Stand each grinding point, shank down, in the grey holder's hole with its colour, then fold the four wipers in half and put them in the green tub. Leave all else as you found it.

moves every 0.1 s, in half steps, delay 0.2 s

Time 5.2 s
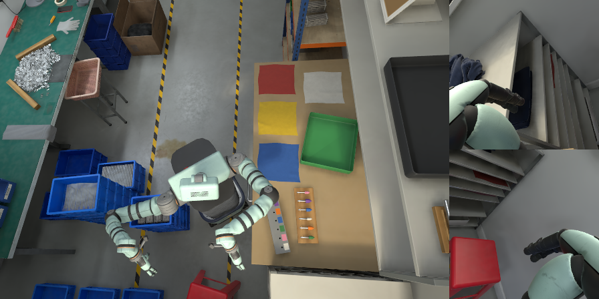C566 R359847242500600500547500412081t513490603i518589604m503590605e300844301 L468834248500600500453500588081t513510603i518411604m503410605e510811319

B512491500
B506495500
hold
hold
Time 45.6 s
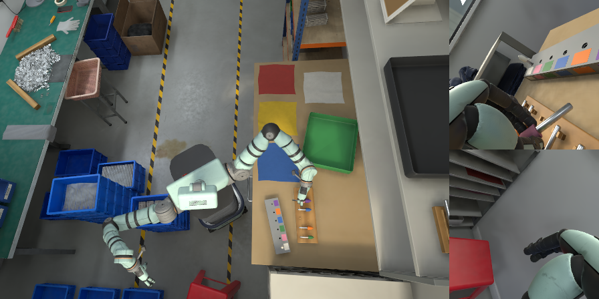C566 R358847235500600500547500412081t513490603i518589604m503590605e298844293 L555875323510594467538526589011t512473605i517450606m503449605e517803402

L472488470481518481500
L474492470481518481500
L476494470481518481500
L476494470481520481500
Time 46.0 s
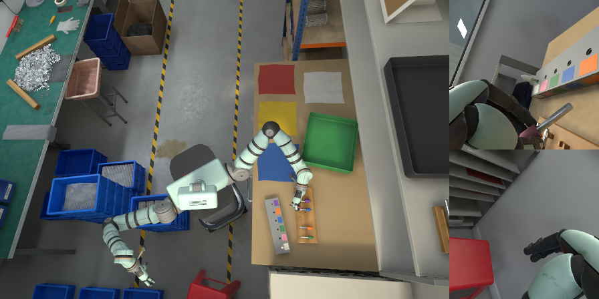C566 R358847235500600500547500412081t513490603i518589604m503590605e298844293 L549872315519586453554531578011t512473605i517450606m503449605e519807406

L474494470481518481500
L474494468481518481500
L476494468481518479500
L474494470481518479500
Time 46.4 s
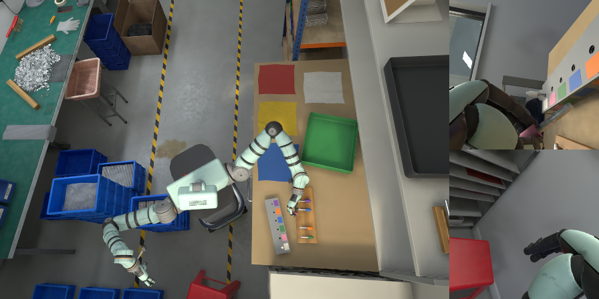C566 R358847235500600500547500412081t513490603i518589604m503590605e298844293 L544871307523575438569532565011t512473605i517450606m503449605e524813407

L474494470481518481500
L476494470483518481500
L476494470483518481500
L476494468481518481500
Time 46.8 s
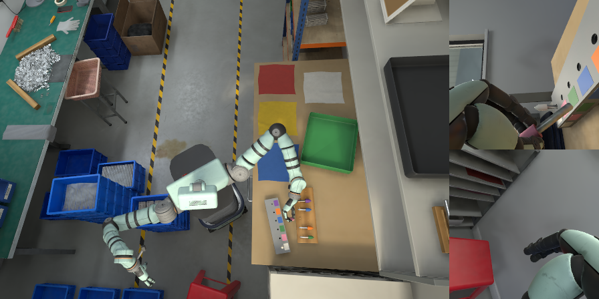C566 R358847235500600500547500412081t513490603i518589604m503590605e298844293 L539870299525562425582528550011t512473605i517450606m503449605e529819406

L476496468481518481500
L476498470481518481500
L476502470481518481500
L476506468481518481500
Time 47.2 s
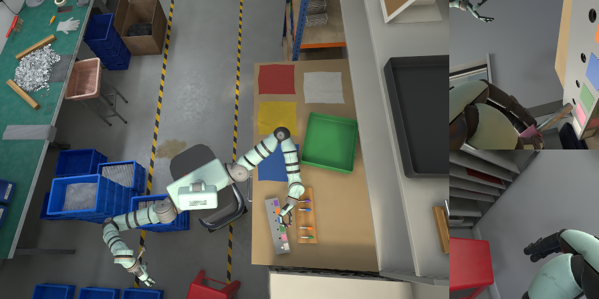C566 R358847235500600500547500412081t513490603i518589604m503590605e298844293 L533869292522547415592520534011t512473605i517450606m503449605e534825402

L476508468483518481500
L476508470483518479500
L480508473483516481500
L482508477485514485500
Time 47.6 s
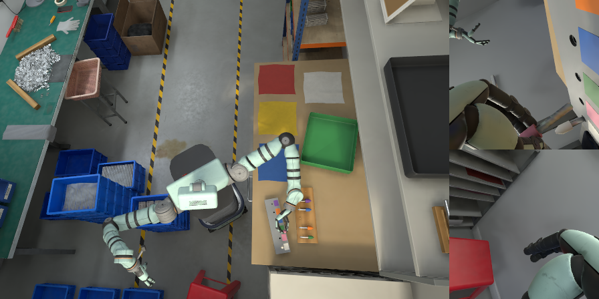C566 R358847235500600500547500412081t513490603i518589604m503590605e298844293 L528870284515532406598509519011t512473605i517450606m503449605e540830395

L487504485491510489500
L493500491494504494500
L496498498
hold
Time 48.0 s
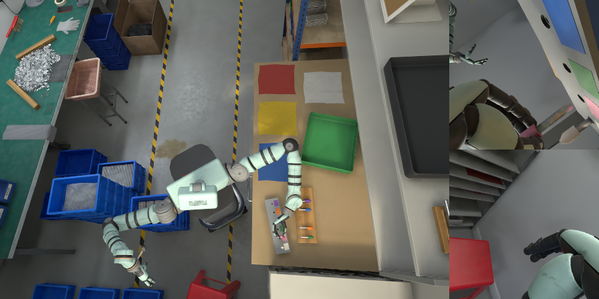C566 R358847235500600500547500412081t513490603i518589604m503590605e298844293 L525872279509522403600500509011t512473605i517450606m503449605e543833391

hold
L500500502500502500500
L498502500
L498504500498500500500
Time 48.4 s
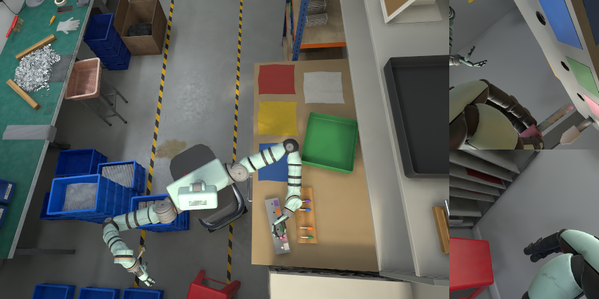C566 R358847235500600500547500412081t513490603i518589604m503590605e298844294 L524872278509521403600500509011t512473605i517450606m503449605e543833390

L498506502498500502500
L498506502
L498504500498500500500
L498504502498500500500
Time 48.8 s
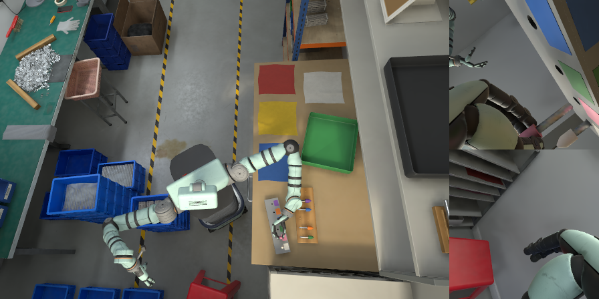C566 R358847235500600500547500412081t513490603i518589604m503590605e298844293 L524874278508520402600501508011t512473605i517450606m503449605e543834389

L498504502
L498502502
L500502502
L500502502
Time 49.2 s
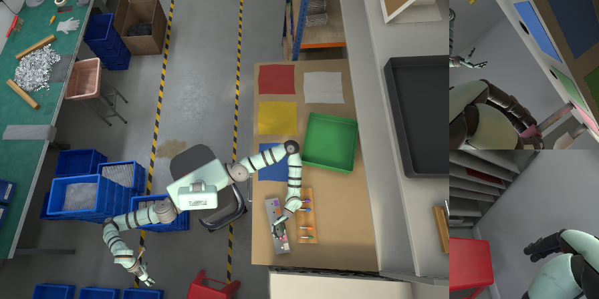C566 R358847235500600500547500412081t513490603i518589604m503590605e298844293 L524875278508519402600501508011t512473605i517450606m503449605e544834389

L500502502
L498502502
L498504502
L500504502
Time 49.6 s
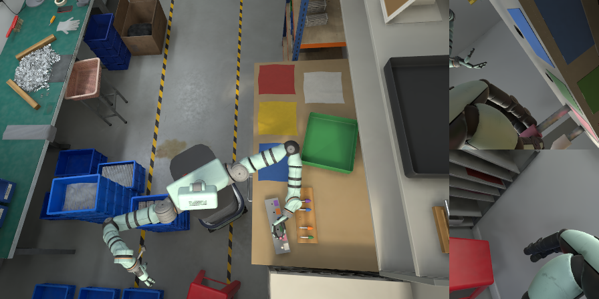C566 R358847235500600500547500412081t513490603i518589604m503590605e298844293 L524876278508519402600501508011t512473605i517450606m503449605e544835389

L500504502
L500504502
L500504502
L500506502
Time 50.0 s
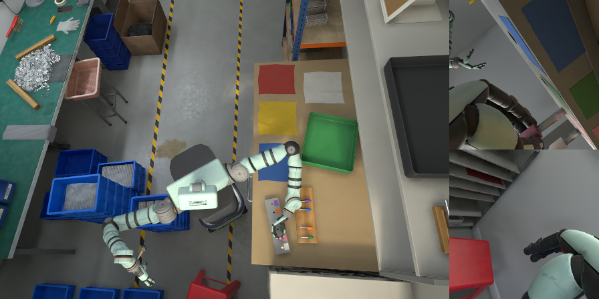C566 R358847235500600500547500412081t513490603i518589604m503590605e298844293 L524878278508519402600501508011t512473605i517450606m503449605e544835388

L500506502
L498504502
L498504502t503486495
L500504502
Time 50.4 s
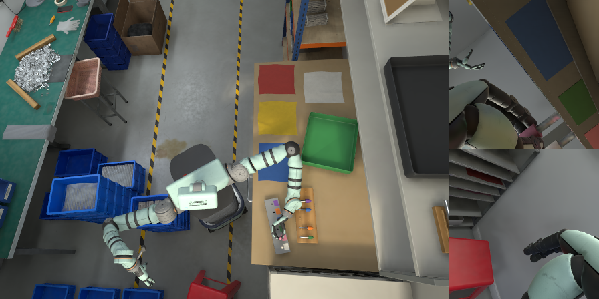C566 R358847235500600500547500412081t513490603i518589604m503590605e298844293 L524880278508519402600501508011t512473605i517450606m503449605e545836388

L500504502
L498504502
hold
hold
